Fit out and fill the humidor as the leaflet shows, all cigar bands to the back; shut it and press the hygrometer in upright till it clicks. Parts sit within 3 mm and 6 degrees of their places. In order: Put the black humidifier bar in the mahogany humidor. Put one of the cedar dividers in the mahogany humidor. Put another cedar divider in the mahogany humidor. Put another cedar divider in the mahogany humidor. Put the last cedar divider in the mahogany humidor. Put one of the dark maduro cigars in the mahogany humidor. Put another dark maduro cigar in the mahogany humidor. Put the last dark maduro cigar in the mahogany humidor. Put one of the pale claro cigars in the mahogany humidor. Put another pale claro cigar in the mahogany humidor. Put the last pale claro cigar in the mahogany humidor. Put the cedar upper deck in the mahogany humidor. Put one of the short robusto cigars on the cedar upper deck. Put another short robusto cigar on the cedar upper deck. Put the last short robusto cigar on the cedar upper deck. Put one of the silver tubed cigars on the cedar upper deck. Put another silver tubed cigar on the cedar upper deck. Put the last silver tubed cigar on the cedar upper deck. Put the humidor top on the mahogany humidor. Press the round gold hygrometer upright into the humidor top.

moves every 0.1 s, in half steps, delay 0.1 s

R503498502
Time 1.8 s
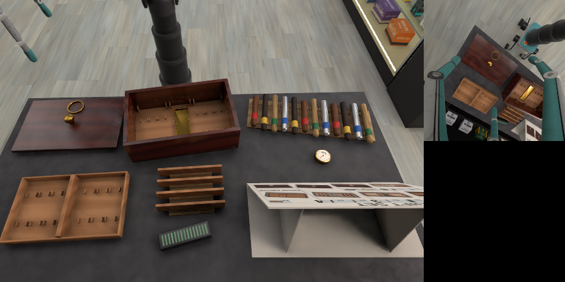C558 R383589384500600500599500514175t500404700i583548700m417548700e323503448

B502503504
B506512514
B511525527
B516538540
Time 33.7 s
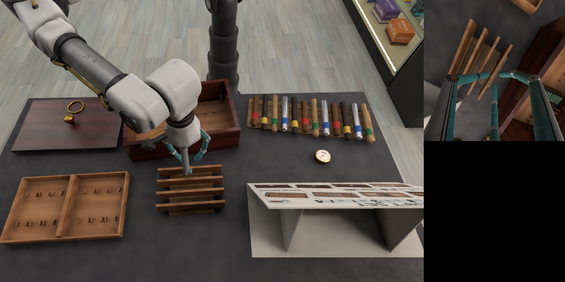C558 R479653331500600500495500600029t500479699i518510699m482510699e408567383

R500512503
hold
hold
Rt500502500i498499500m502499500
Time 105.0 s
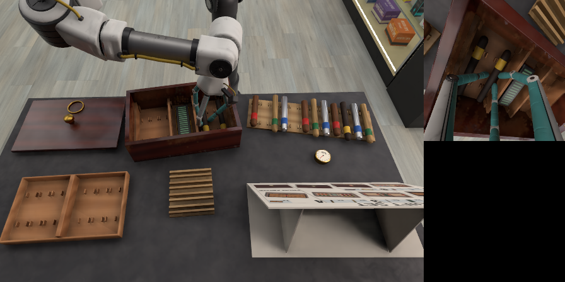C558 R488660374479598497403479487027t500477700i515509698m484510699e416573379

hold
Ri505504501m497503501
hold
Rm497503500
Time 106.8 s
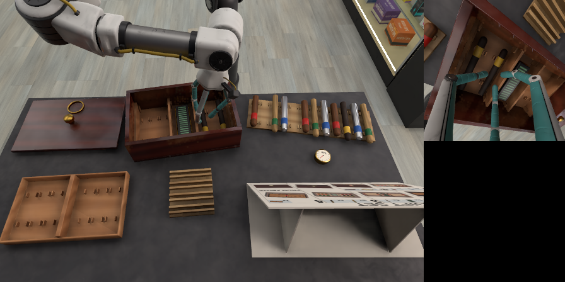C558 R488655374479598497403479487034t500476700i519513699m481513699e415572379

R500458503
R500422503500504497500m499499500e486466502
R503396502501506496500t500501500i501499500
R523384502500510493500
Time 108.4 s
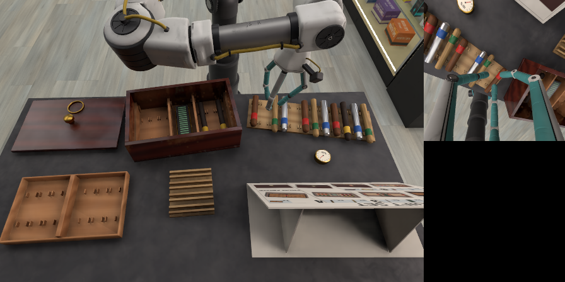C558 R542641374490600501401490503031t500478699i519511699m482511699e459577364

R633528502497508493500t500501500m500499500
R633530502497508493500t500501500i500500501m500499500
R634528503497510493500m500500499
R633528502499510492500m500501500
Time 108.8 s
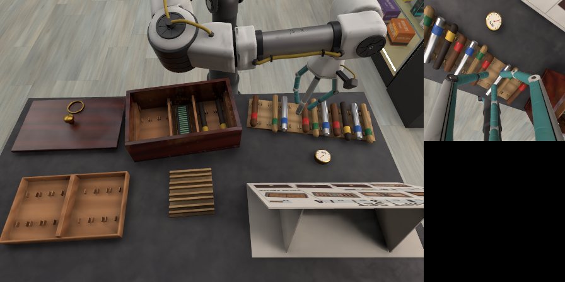C558 R567647373494600501401494509031t500478699i519511700m481510699e484580366

R633528502499508492500
R631530501497508491500
R625528502496508492500
R604522502497506493500
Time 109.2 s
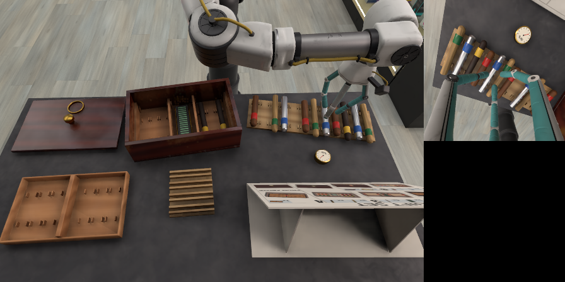C558 R587651373497600501401497513031t500478699i519511700m481512699e498581370

R577514502
R543506501498502496500
hold
hold
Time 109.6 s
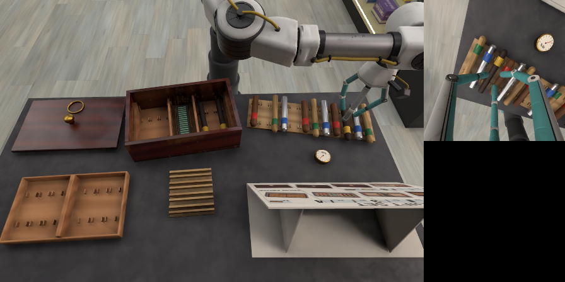C558 R600654373499600500401499516031t500478699i519511700m481512699e511581375

R500498503
hold
hold
R500504503
R500510503
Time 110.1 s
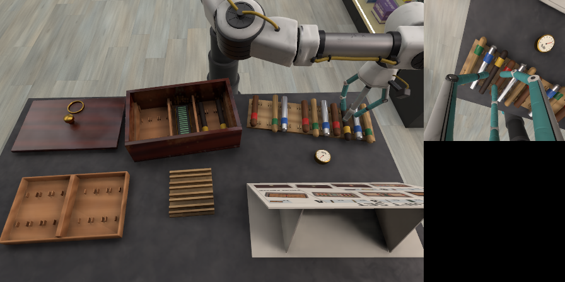C558 R600654373500600500401500516031t500478699i519511700m481512699e511581375

R499522504501500498500
R501530506
R499536504
R500536503
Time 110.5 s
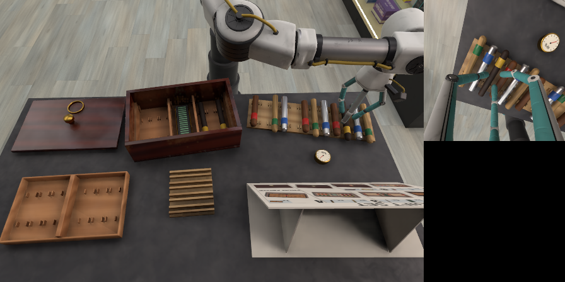C558 R600658373500600500401500516031t500478699i519511700m481512699e510583375

R500526503
R500516503
R500508503t500498501
Rt500496501
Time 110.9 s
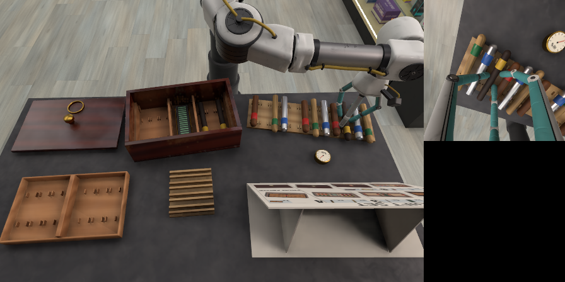C558 R600662373501600500401501516028t500481699i519510700m481510699e510585376

Rm500501500
Rt500497501i497499500m502499501
Rt500498501i496498500m504498501
Rt500499501i499500500m501501500
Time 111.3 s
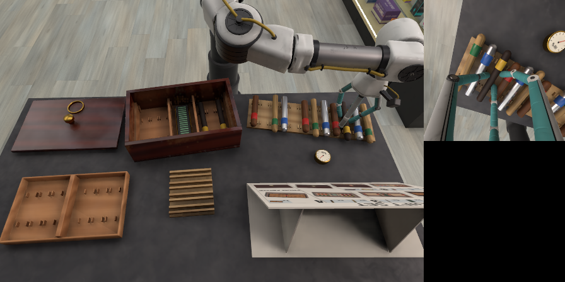C558 R600663373501600500401501516027t500481699i518510700m482510700e510585376

Rt500503499i496498498m504498498
hold
Rt500504499i495496499m504497499
Rt500504499i497496499
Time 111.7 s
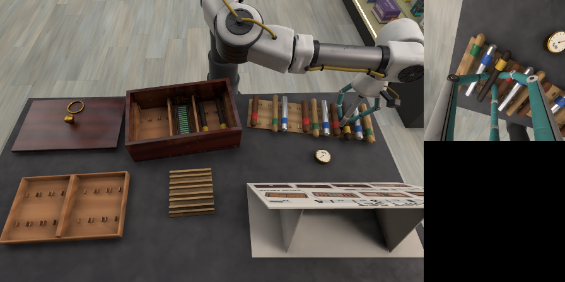C558 R600663373501600500401501516023t500482699i514509699m485509699e510585377

hold
Ri499497499m501497499
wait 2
R500480503
R498460503
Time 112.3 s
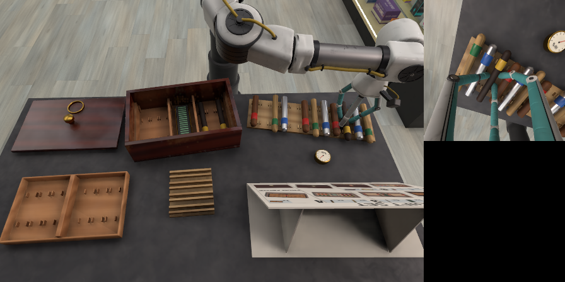C558 R600663373501600500401500516022t500482699i514509699m485509699e510585376

R479434502498498499500
R454422502498496499500i500496500m500496500
R418428502500492497500
R390444504501490498500
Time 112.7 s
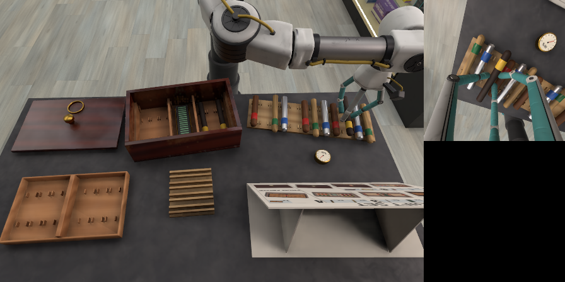C558 R596653373501600500401501515023t500482699i515509699m485509699e503581372

R373458504501488498500i496498499m504498499e375500462
R366466507501490498500e370504470
R366468507501490498500
R366470507501490498500i498496499m501497499
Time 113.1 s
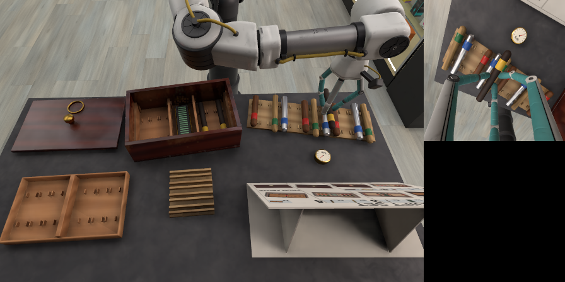C558 R578646373503600500400503509021t500482699i513509699m486509699e487581367

R366470504500490500500
R367470505500490500500
R366468507500490500500
R366468507501490498500
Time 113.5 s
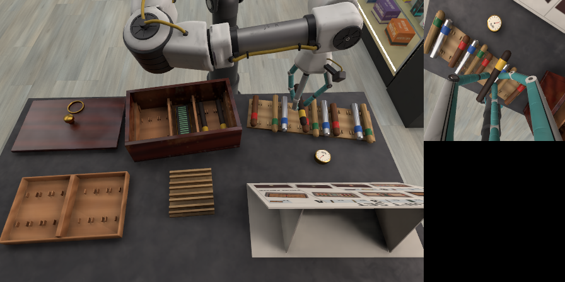C558 R556642374505600499400505503021t500482699i513509699m486509699e464579364

R367468505503490500500
R367468505503490500500
R367470505503490500500
R367470505501490498500
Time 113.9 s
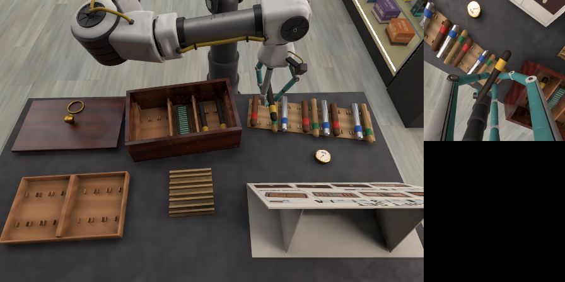C558 R533637374507600500400507497021t500482699i513509699m486509699e441575367

R367470505501490498500i500496499m500497499
R367470505500488500500
R369480506501488498500i498498499m502498499
R379494506501488498500
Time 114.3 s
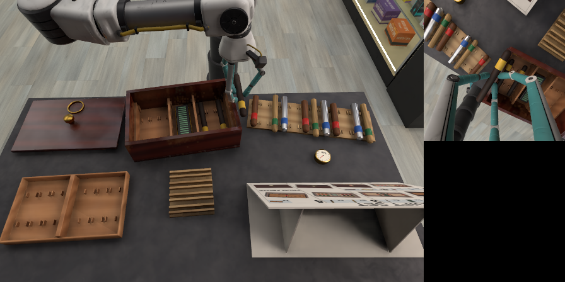C558 R511632375508600501401508492021t500482699i513508699m486509698e417567377

R413516505
R454532502500494500500
R488530504
hold
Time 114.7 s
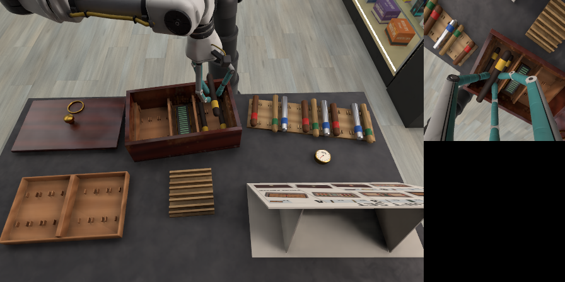C558 R494634375509600502401509486021t500482699i513509699m486509698e401560389

hold
hold
hold
R502498501
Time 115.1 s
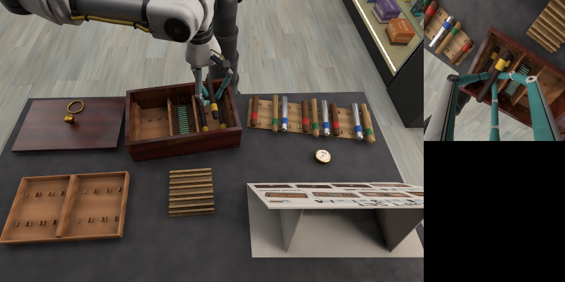C558 R494636375509600502401509485021t500482699i513509699m486509698e401560389

R502502501
R500512503
R500532503
R500552503
R502568501
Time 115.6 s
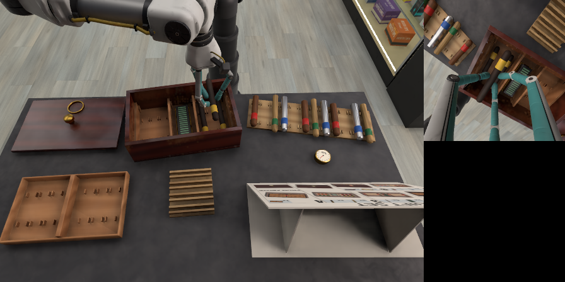C558 R494638375509600502401509485021t500482699i513509699m486509698e401561389

R500578503
R500574503498500499500
R500564503
R500552503
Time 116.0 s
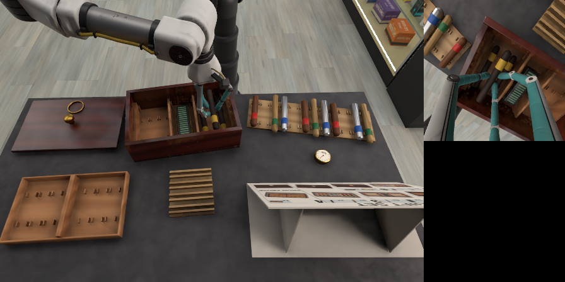C558 R494650375509600502401509485021t500482699i513509699m486509698e402564388

R500540503
R500530503
R500520503
R500512503
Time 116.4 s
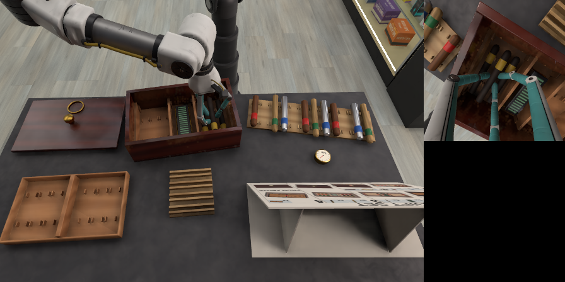C558 R494658375509600501401509485021t500482699i513509699m486509698e402566388

hold
hold
hold
hold
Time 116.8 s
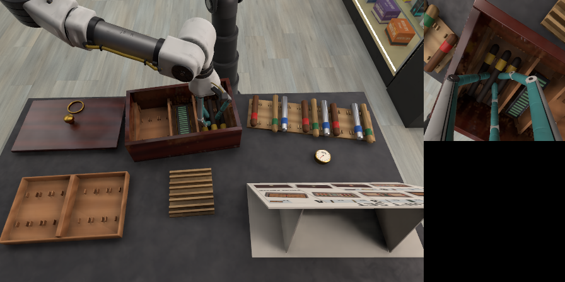C558 R494660375509600501402509485021t500482699i513509699m486509698e402567388

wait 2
Rt500503500m501498500
Rt500501500i500499500m500499500
Rt500499500i501500500m499500500
Ri501501500m499501500
Rt500498500i502501500m498501500
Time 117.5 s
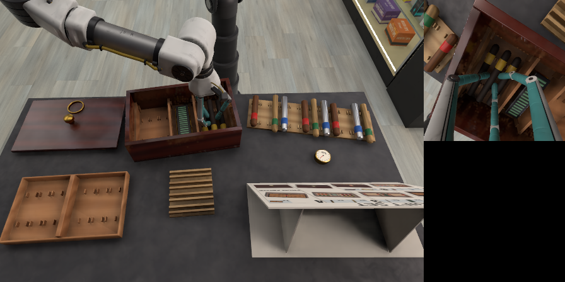C558 R494660375509600501402509485022t500481699i513509699m486509699e402567388

Ri502501500m498501500
Rt500499500
hold
hold
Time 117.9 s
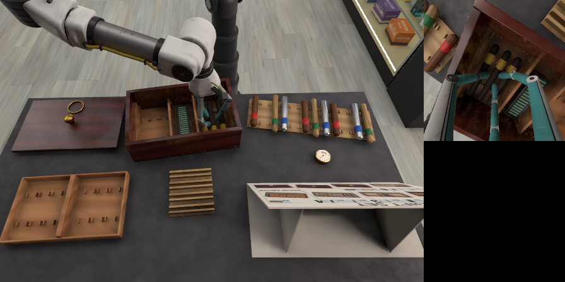C558 R494660375509600501402509485026t500479699i515510699m484510698e402567388

hold
hold
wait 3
R499482504
R501462506
